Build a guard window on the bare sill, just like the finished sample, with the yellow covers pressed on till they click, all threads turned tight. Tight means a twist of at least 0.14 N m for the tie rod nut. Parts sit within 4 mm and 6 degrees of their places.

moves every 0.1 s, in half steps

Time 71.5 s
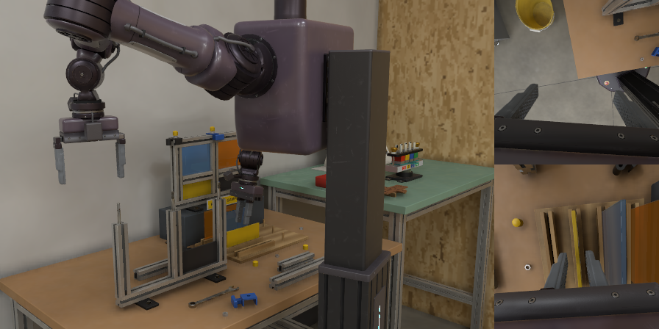C510 R494629679486598485429500570026e556506675 L419556522500600499587500550110e441475453

R500542500
R500532500
R501516497
hold
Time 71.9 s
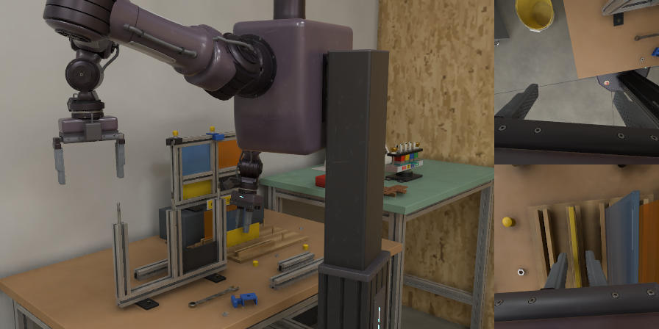C510 R494635679486598485429500570026e552510674 L419556522501600499587500550110e441475453

hold
R501498497502500499474
hold
hold
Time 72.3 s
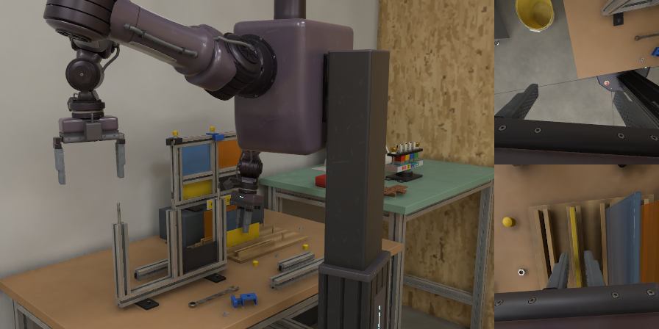C510 R494635679486598486429500570015e552510674 L419556522501600499587500550110e441475453

hold
hold
R502498499
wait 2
R501476497
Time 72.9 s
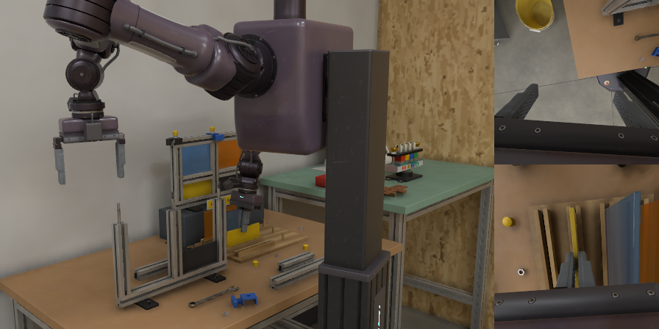C510 R494635679486598486429500570005e552510674 L419556522501600499587500550110e441475453

R499448496
R494420489
R484404474498500501500
R468408450
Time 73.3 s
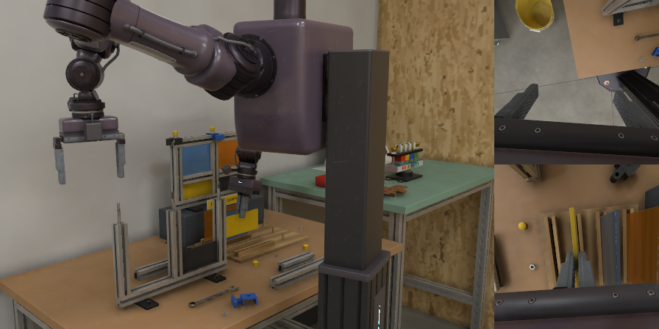C510 R492619676485598486429500571005e560503674 L419556522501600499587500550110e441475453

R454420427e491478503
R444428418e472480505
R443430416e464484506
R445430415e458484506
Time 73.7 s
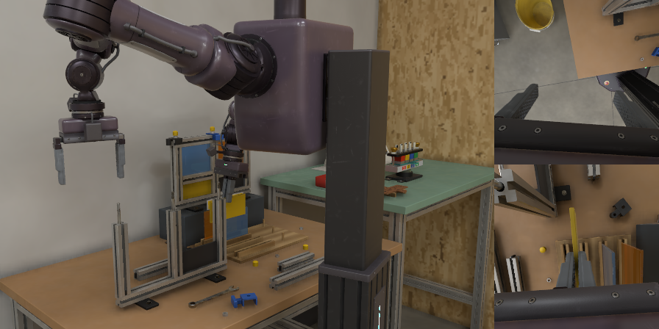C510 R482605662485598485429500570005e557499675 L419556522501600499586500550110e441474453

R448428417
R448428417
R448430417500498500500
R446430417
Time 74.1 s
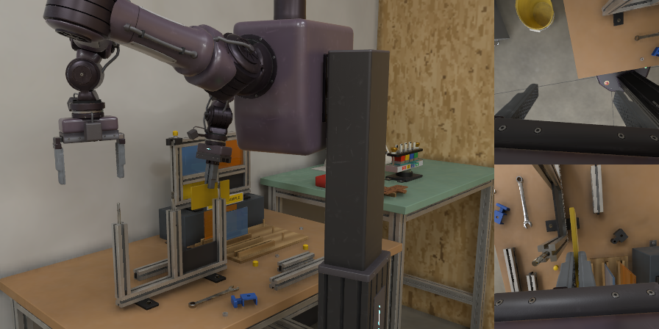C510 R469587641485598486429500570005e545495675 L419556522501600499587500550110e441475453

R446430417
R446430417e418466484
R446430417
R445434415
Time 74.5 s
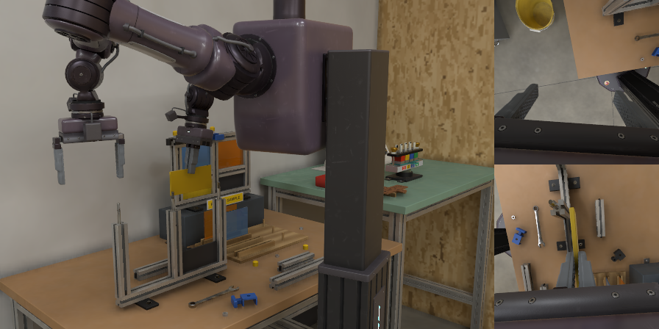C510 R456571623486598486429500570005e527488672 L419556522501600499587500550110e441474453

R444440412
R441450408500500500500e405462446
R438458407e407450433
R437464405500498500500e414462428
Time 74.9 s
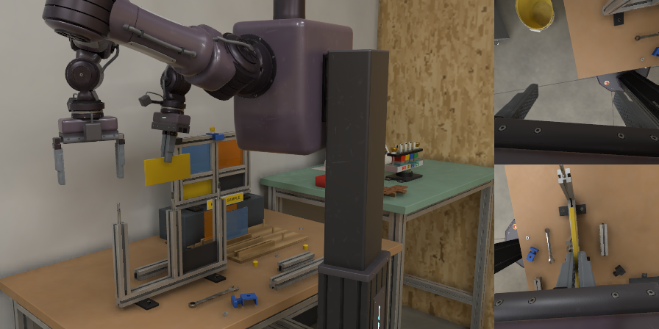C510 R443560602486598486429500570005e507479660 L419556522501600499587500550110e441474453

R441476410e423482430
R458522434
R479568463
R494584487
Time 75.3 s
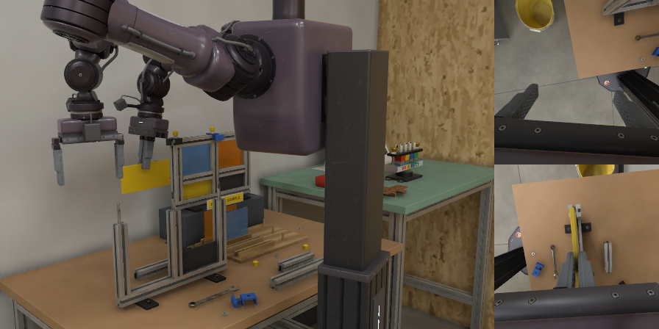C510 R432565587487598486428500569005e493481648 L419556521501600500586500550110e441474453

R501576502
R505558502
R506538500
R504518501
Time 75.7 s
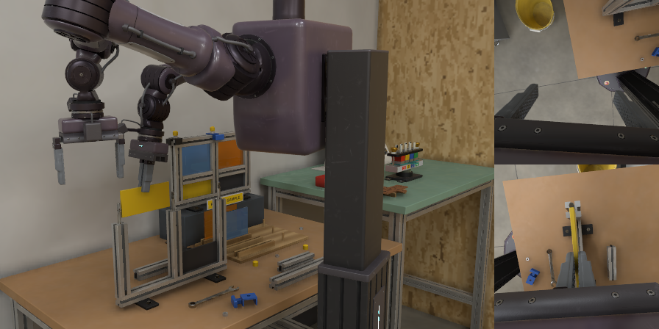C510 R432578587486598486428500569005e491488648 L419556522501600499587500550110e441475453

hold
hold
hold
hold
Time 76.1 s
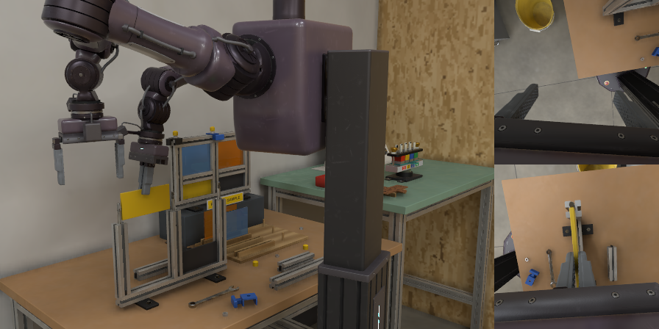C510 R432579587486598486428500569005e491488648 L419556521501600500587500550110e441475453

hold
hold
R504498501
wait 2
R504502501
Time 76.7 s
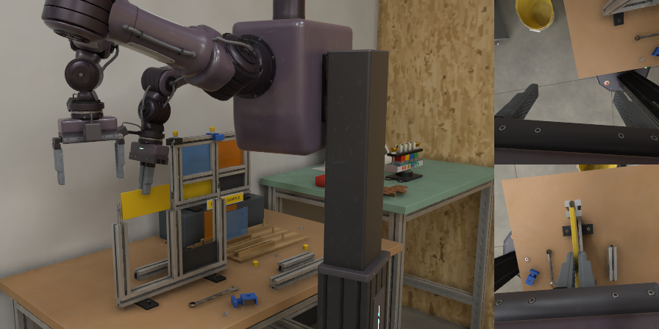C510 R432579587486598486428500569005e491488648 L419556521501600500586500550110e441475453

R504506501
R504512501
R504514501
hold
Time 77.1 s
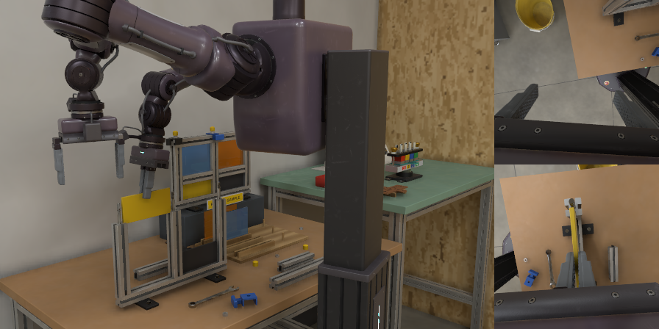C510 R433582587486598486428500569005e491490648 L419556522501600500587500550110e441475453

hold
hold
R503526501
R503556501
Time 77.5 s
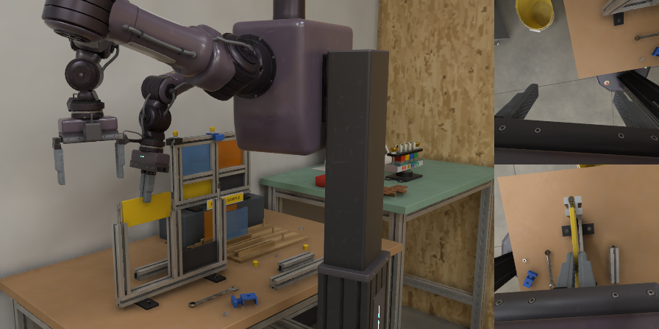C510 R433586587486598486428500569005e490491648 L419556521501600500587500550110e441474453

R503578501
R503590501
R503594501
R503594501
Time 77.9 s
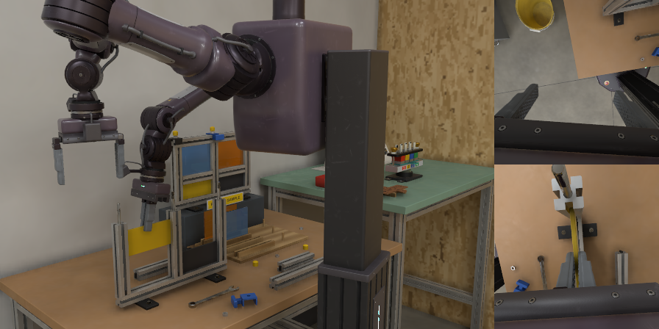C510 R432607587487598485428500569005e488502645 L419556522501600500587500550110e441475453

R504594501
R503590501
R503574501
R503556503
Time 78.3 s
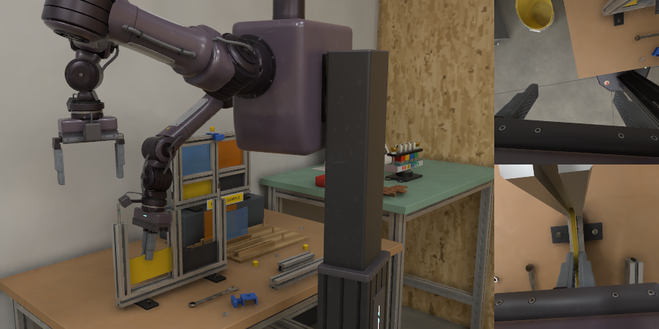C510 R432625587487598485428500569005e487514640 L419556521501600500587500550110e441475453

R503538501
R503524501
R503510501
hold
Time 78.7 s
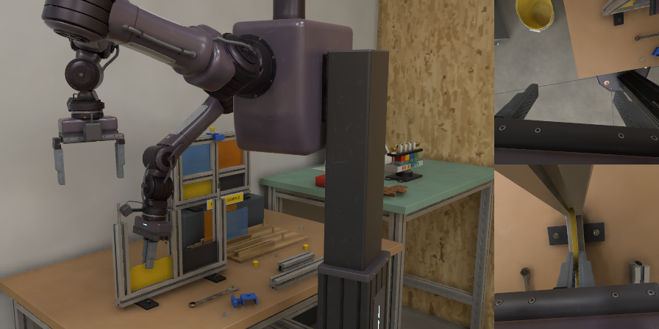C510 R432630587486598486428500569005e487518638 L419556521501600500587500550110e441474453

hold
R503502501500500500515
hold
hold
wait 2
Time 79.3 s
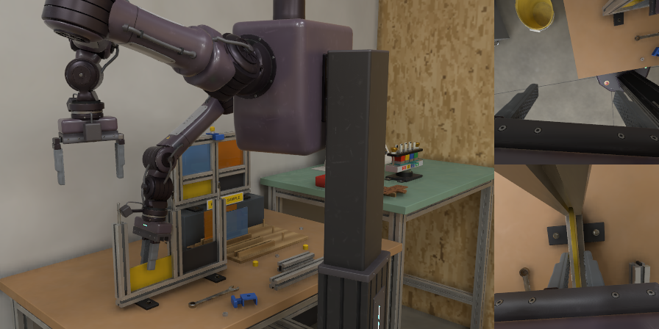C510 R432631587486598486428500569020e487518638 L419556522501600500587500550110e441474453

hold
R504494501
R504474501e498480505
R503450501500500500530
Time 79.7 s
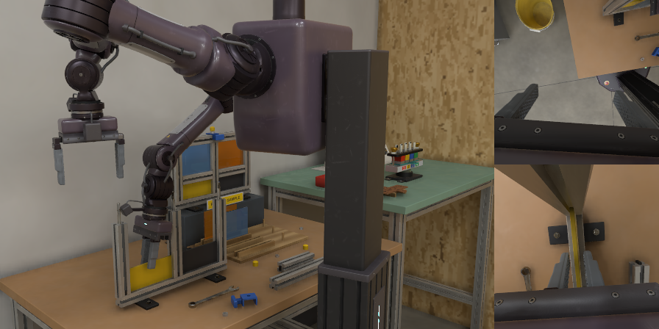C510 R432630587486598486428500569020e487516639 L419556521501600500587500550110e441475453

R503420501
R507396502
R515384507
R525380512
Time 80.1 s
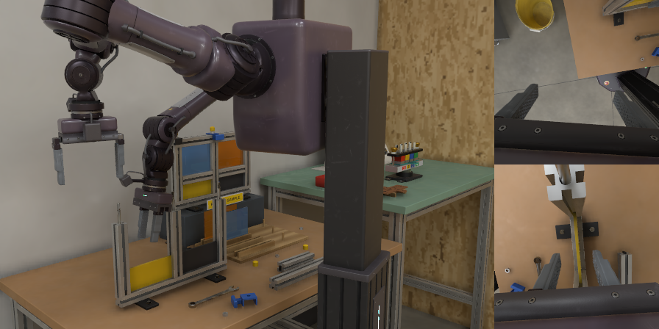C510 R434607588486598486428500569050e489504646 L419556521501600500587500550110e441475453

R536382517
R546388522
R554394528
R562410531500506500500e557446544
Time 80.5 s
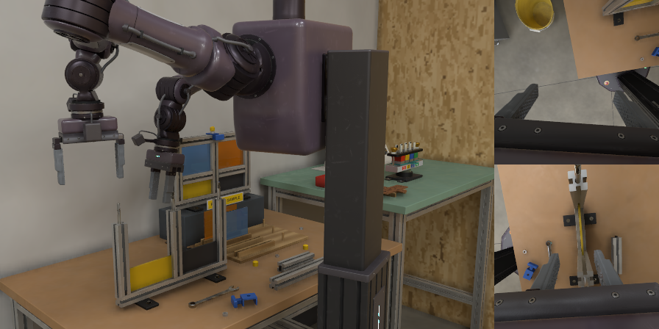C510 R443582592486598486428499569050e498490656 L419556522501600500587500550110e441475453

R574456538499532498500
R586504546499560498500
R587536550499576498500
R585548551501582497500
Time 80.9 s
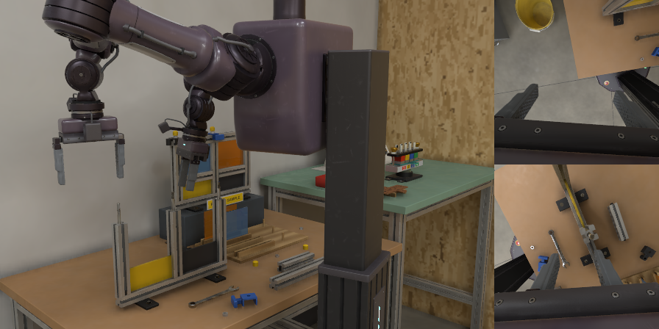C510 R460580602481598492460500592050e512489666 L419556522501600500587500550110e441475453

R587554548502584499500e547532526
R586554546500584500500e544532523
R588554546500584500500e545532518
R589554548502584499500
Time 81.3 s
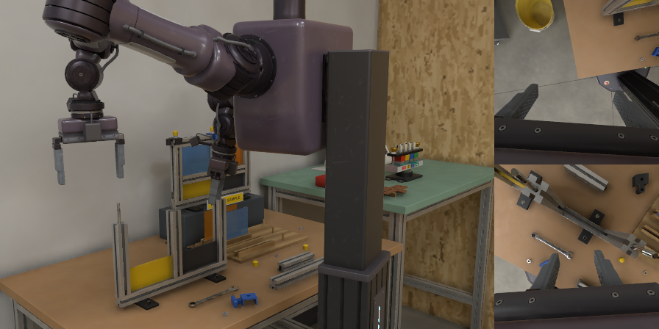C510 R478592613480598505524500597050e523497671 L419556522501600500587500550110e441474453

R589552548502584499500
R589552548500584500500
R589554548500584500500
R588554546502584499500
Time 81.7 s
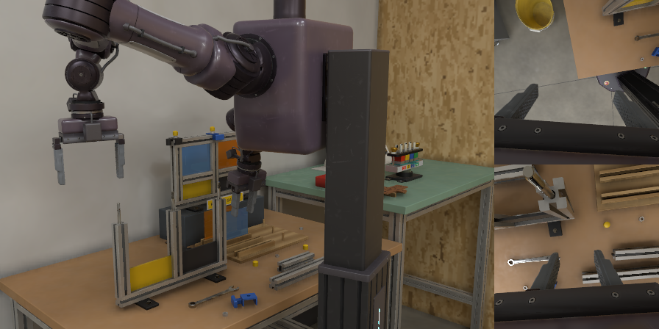C510 R498605624487598516578500563050e536505674 L419556522501600500587500550110e441474453

R590552545502584499500
R590552545500584500500e589522501
R589554543500584500500e590516496
R591554542502582499500e580508493
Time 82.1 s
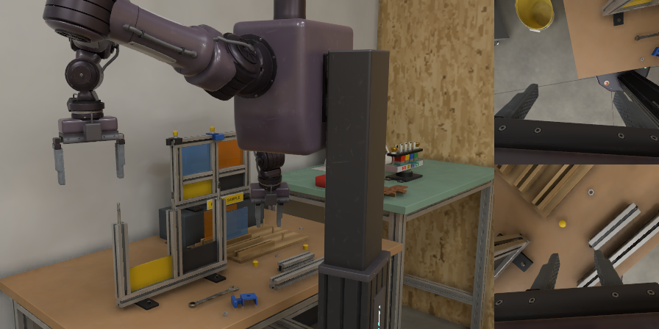C510 R517617634500598520600500502050e554510674 L419556522501600500586500550110e441474453

R589552543502582499500e580504487
R586552540500582500500
R571556533500574500500
R548560522500562500500
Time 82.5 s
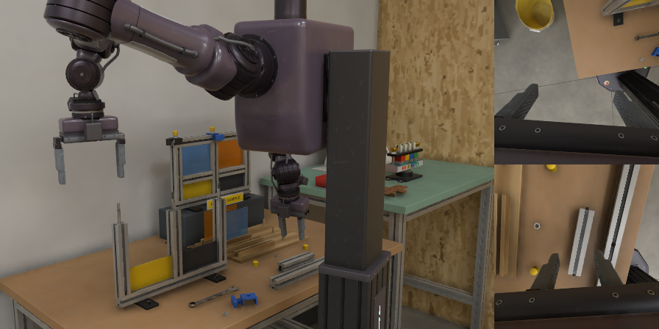C510 R535629643512598517583500444050e568510672 L419556522501600500587500550110e441474453

R525552510500542500500
R509540501500522500500
R502522499500510500500
hold
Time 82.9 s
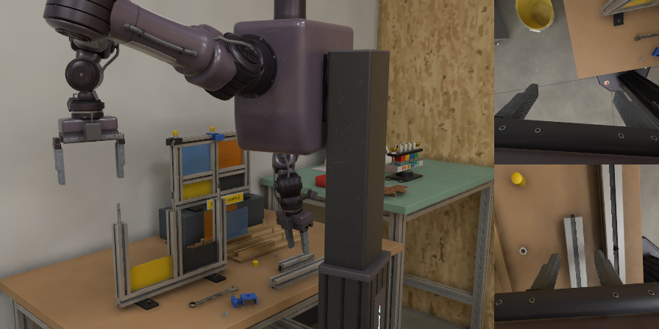C510 R539639644516598514568500427050e565514672 L419556522501600499587500550110e441474453

hold
hold
hold
hold
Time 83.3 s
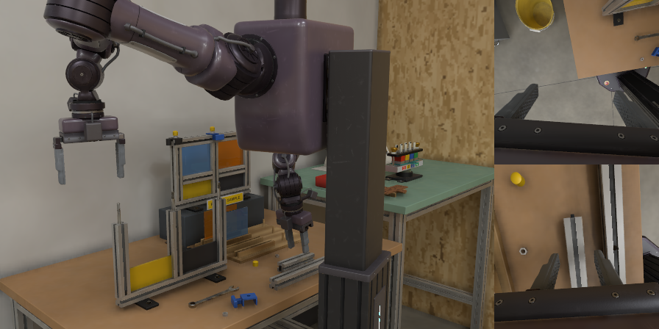C510 R539639644516598514568500427050e566514672 L419556522501600499587500550110e441474453

hold
R499500498
hold
hold
hold
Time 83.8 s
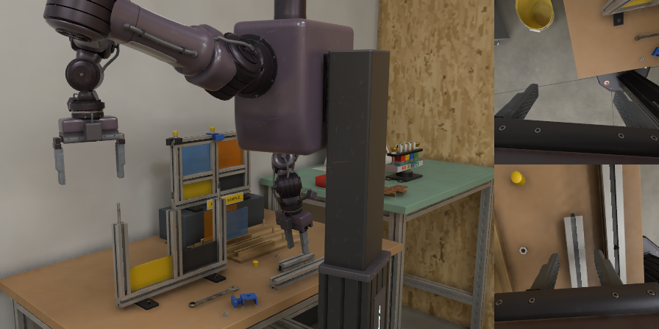C510 R538639644516598514568500427050e565514672 L419556522501600499587500550110e441474453

R499524498501498502500
R497548497
R499548496e461530499
R500538500
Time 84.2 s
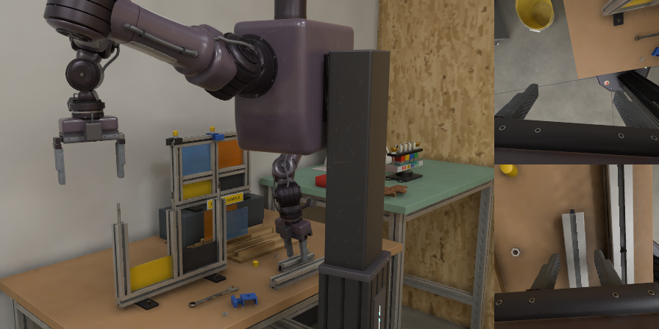C510 R538647644515598515569500427050e560519671 L419556522501600499587500550110e441474453

R500522500
hold
hold
R502498499500500500460
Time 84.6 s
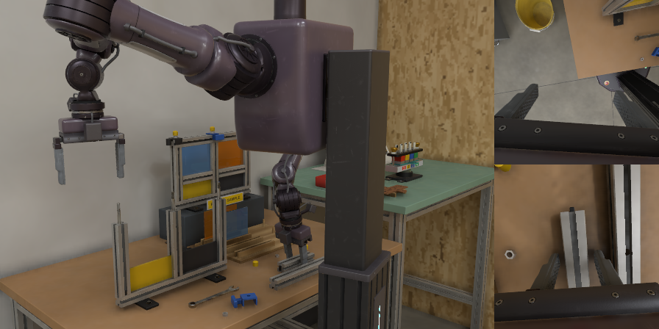C510 R538650644515598514569500427050e558521671 L419556522501600499587500550110e441474453

R502498499500500500460
R500500500500500500460
R500500500500500500460
R502500499500500500467
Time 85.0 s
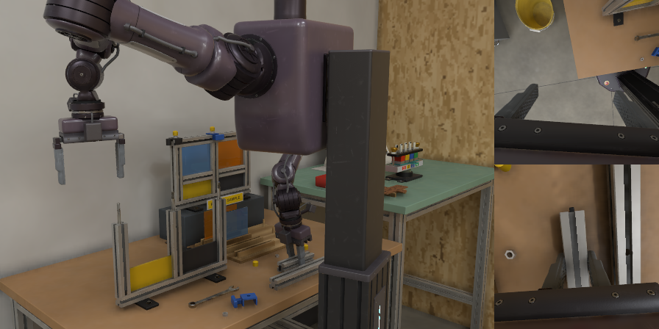C510 R538650644515598514569500427030e558521671 L419556522501600499587500550110e441474453

hold
hold
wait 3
R499478498
R495454498
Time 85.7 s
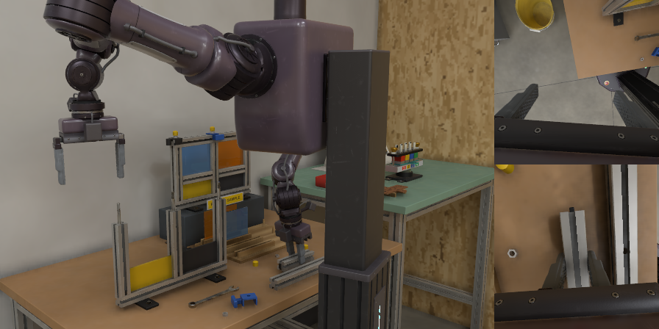C510 R537646644515598514569500427030e559520671 L419556522501600499587500550110e441474453

R478430493
R459412485
R442406480500498500500
R430408476
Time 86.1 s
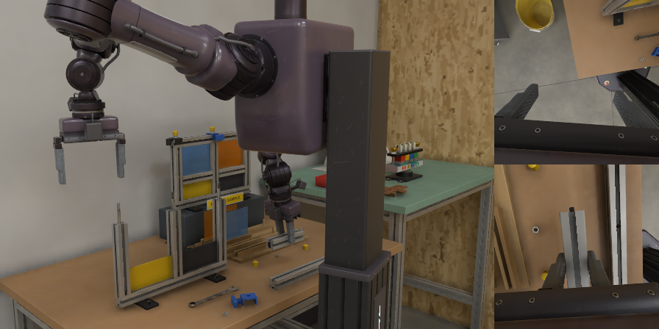C510 R527627640514598514569500428030e562514672 L419556522501600499587500550110e441474453

R423408474e436492510
R423408474e421484511
R424408476499498498500e407466507
R425408473e395444503
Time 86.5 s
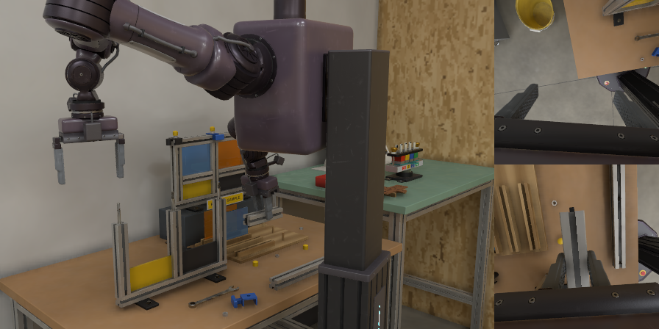C510 R510607635514598514570500429030e547509674 L419556522501600499587500550110e441474453

R426408475e394422494
R426408475502498499500e399404484 Le499496503
R425408473e407390471
R425410473e422384457
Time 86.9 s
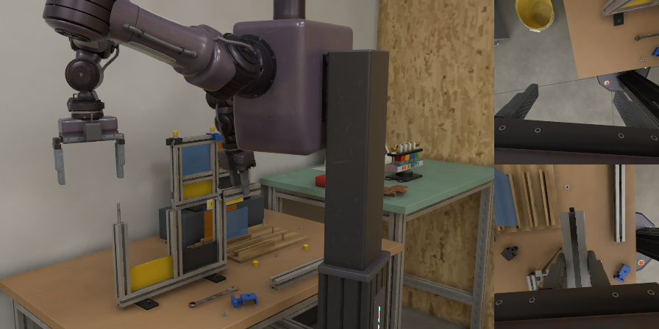C510 R493587629514598515571500429030e525489671 L419556522501600499587500550110e441474453

R419416473e432384445
R412422471498498501500e439410441
R405432470e442430437
R407452469498498501500e440454436
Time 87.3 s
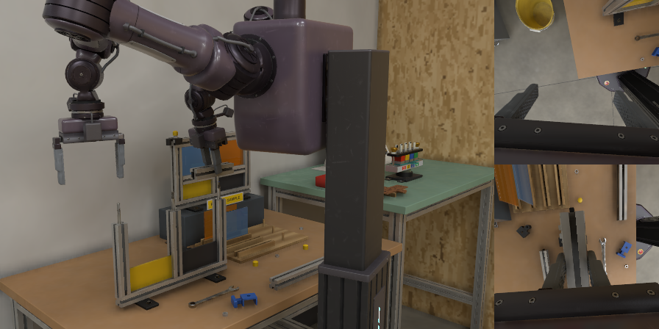C510 R473571623515598515571500430030e511468658 L419556522501600499587500550110e441474453

R429506478e443498456
R457560485501498502500
R483580495
R498574501
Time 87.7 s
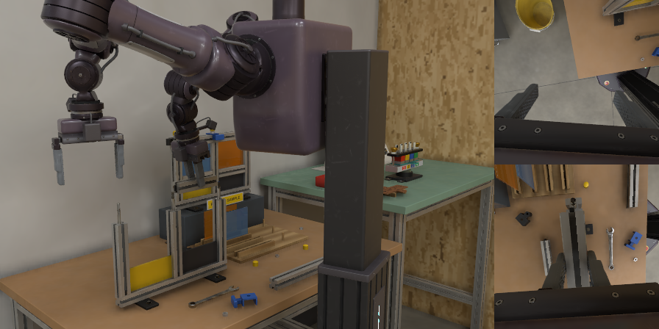C510 R464583620515598515572500431030e499472651 L419556522501600500586500550110e441474453

R505558502
R507540502
R506518500
hold
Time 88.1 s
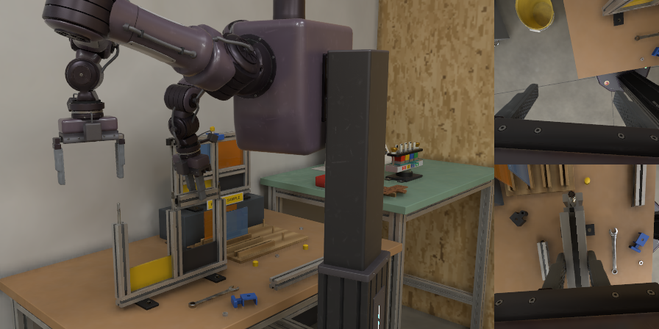C510 R464591620514598515572500431030e497478651 L419556522501600500587500550110e441474453

R502498499
hold
R503500501498500501500
R504500499495500504500
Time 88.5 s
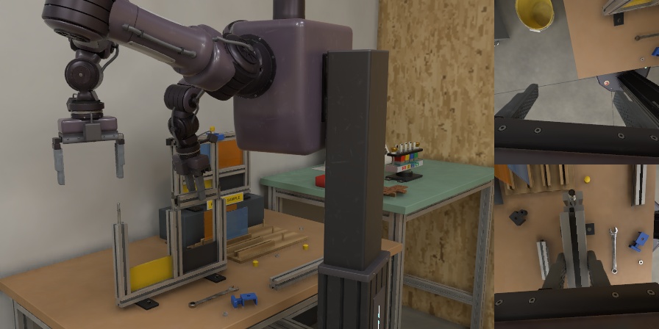C510 R464591620514598514572500431030e497478651 L419556521501600500587500550110e441474453

R504502499494500506500
R502504499496500506500
R503508501497502503500
R504506501
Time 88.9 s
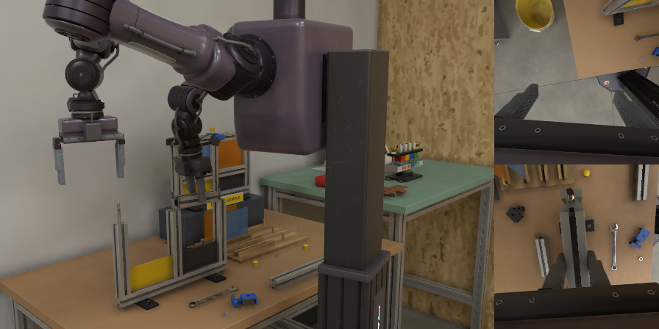C510 R464592620511599511572500430030e499479654 L419556522501600500587500550110e441474453

R505502502500500500500
R505500502503498497500
R505502502504500494500
R504504501505500496500
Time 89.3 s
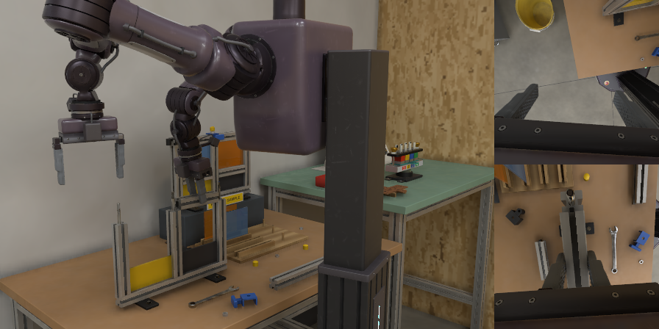C510 R464593620513598513572500430030e498480653 L419556521501600500587500550110e441474453

R503504501503500497500
R503502501
hold
hold
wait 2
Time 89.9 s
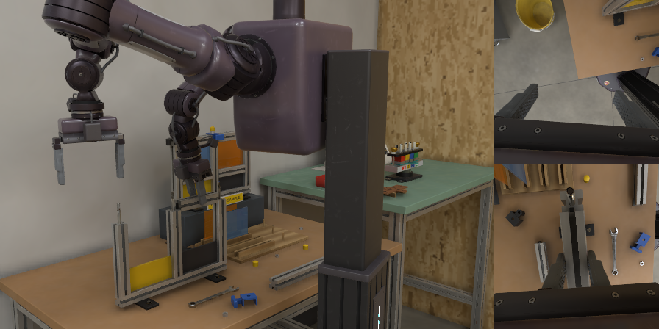C510 R465594620514598514572499430030e496481652 L419556522501600500587500550110e441474453

R504498501
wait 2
R504522501
R504550501
R503570501502500499500
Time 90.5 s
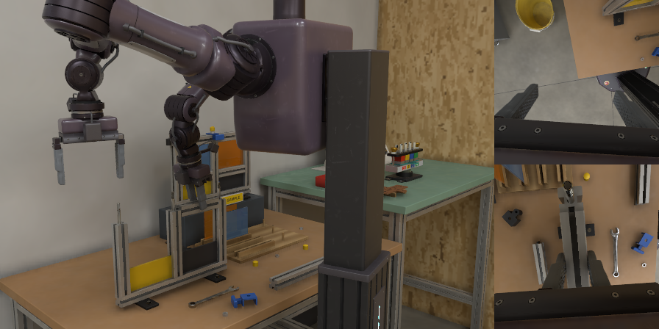C510 R465599620514598514572499430030e495484651 L419556521501600500586500550110e441474453

R503582501e483576495
R503586501e498594505 Le498496505
R503580501e506590506
R504562501e506570500
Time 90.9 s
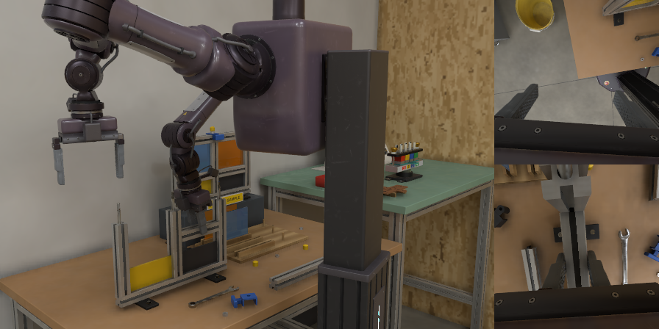C510 R464618620515598515572499430030e493503651 L419556522501600500587500550110e441474453

R504544501e502546495
R504530501e500530494
R504520501e504524499
R503510501
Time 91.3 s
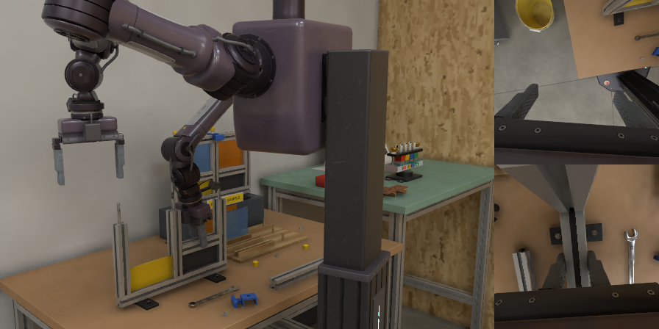C510 R465626620515598515572500431030e494511651 L419556521501600500587500550110e441474453

hold
hold
hold
R504504501500500500515
hold
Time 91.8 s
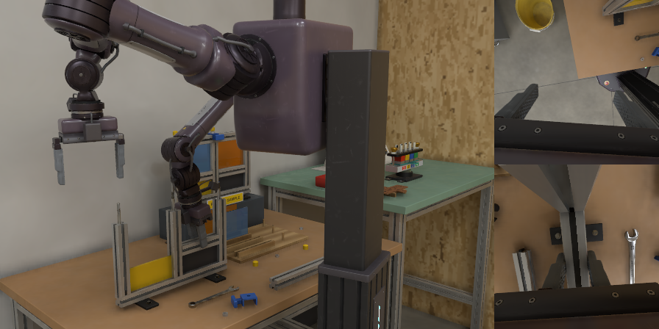C510 R464626620514598515572500431030e494511651 L419556521501600500587500550110e441474453

hold
hold
hold
hold
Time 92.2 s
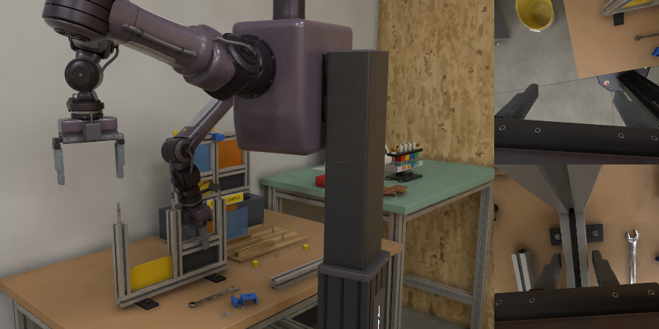C510 R465627620515598515572500430045e494511650 L419556522501600499587500550110e441474453

R502486499
R503466501
R499440503500500500506
R494414502
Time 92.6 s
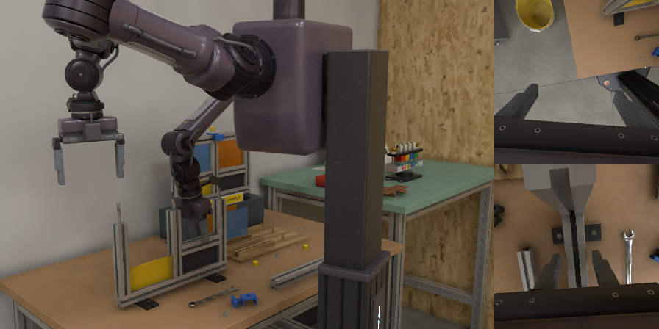C510 R464619620514598515572500431045e495507652 L419556522501600500587500550110e441474453

R472424512500496500500
R438462522500490500500e478474480
R426492526500470500500e467486467
R440500521498442501500e471484472
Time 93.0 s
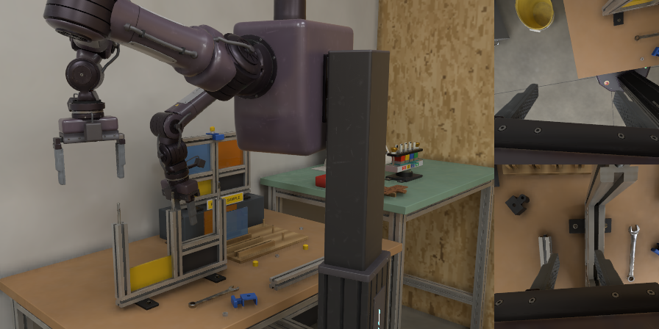C510 R453609624513598516580500439051e492500650 L419556522501600500587500550110e441474453

R457498517498424501500
R467494514501420502500
R468498511501420502500e497498499
R468506511501418502500e508516510 Le497498503
